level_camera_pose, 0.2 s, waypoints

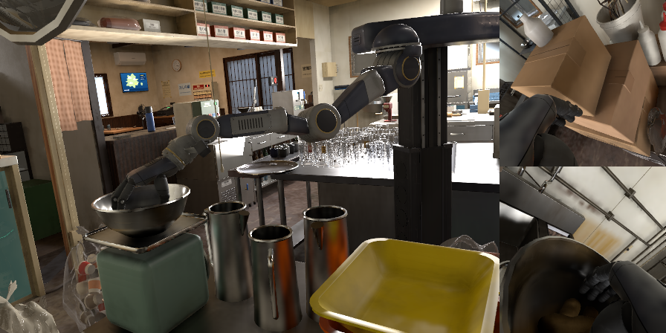R -259 245 799, -25 96 -12, -86 -28 -42, 70, tips 15 0 124, 21 86 125, 4 84 125, -13 90 122, -29 83 110. L 613 16 744, 0 100 0, -18 0 98, 96, tips 15 12 123, 21 -106 124, 4 -106 125, -13 -107 122, -28 -104 102. Camera 482, -2 19 98, 100 9 0
R435561450475596488414472458070t500500500i500500500m500500500r500500500l500500500 L653504436500600500482500598096t500500500i500500500m500500500r500500500l500500500

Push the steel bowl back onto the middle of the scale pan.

R435562450475596488414472458075t500496499i500499500m500502500r500495500l501504499
